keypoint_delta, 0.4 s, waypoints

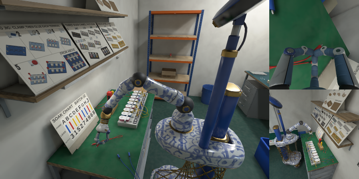R -250 778 732, -22 86 -47, -97 -25 -1, 2, tips 0 -9 133, 7 4 129, -8 7 133. Base. Camera 837, 0 43 90, 100 0 0

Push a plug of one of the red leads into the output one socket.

R511448506500506515509509514t500505497i499500500m506494495 B500500500
